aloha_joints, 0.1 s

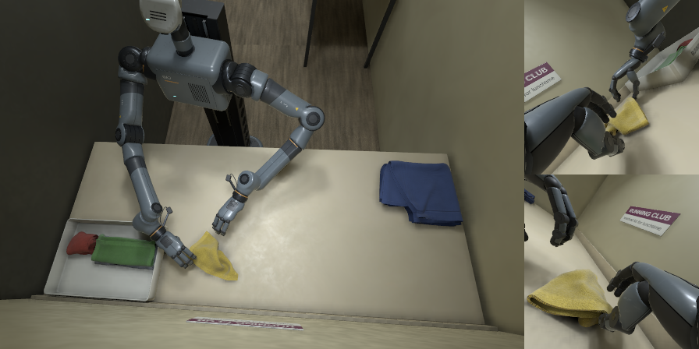R joints 58 9 -45 51 86 -31 -44, 710 145 63, 22 43 -88, 41 77 48, 43, tips 17 17 124, 26 77 125, 6 77 125, -15 77 121. L joints 6 75 -41 111 -39 -18 107, 563 240 78, 50 -16 -85, -81 25 -53, 40, tips 17 -18 124, 26 -75 125, 6 -75 125, -15 -75 121. Torso joints 641. Base. Camera 745 504 1196, -36 -13 -92, -26 96 -4
[0.107, 1.303, -0.723, 1.943, -0.680, -0.306, 1.870, 0.42, 0.017, -0.018, 0.124, 0.026, -0.075, 0.125, 0.006, -0.075, 0.125, -0.015, -0.075, 0.121, 1.009, 0.157, -0.788, 0.896, 1.504, -0.537, -0.761, 0.45, 0.017, 0.017, 0.124, 0.026, 0.077, 0.125, 0.006, 0.077, 0.125, -0.015, 0.077, 0.121, 0.641, 0.000, 0.000, 0.000]

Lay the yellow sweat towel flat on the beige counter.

[0.107, 1.303, -0.723, 1.942, -0.681, -0.305, 1.870, 0.42, 0.017, -0.019, 0.124, 0.026, -0.076, 0.125, 0.006, -0.075, 0.125, -0.015, -0.076, 0.121, 1.021, 0.147, -0.785, 0.880, 1.506, -0.539, -0.763, 0.46, 0.017, 0.017, 0.124, 0.026, 0.076, 0.125, 0.006, 0.076, 0.124, -0.015, 0.077, 0.121, 0.641, 0.000, 0.000, 0.000]
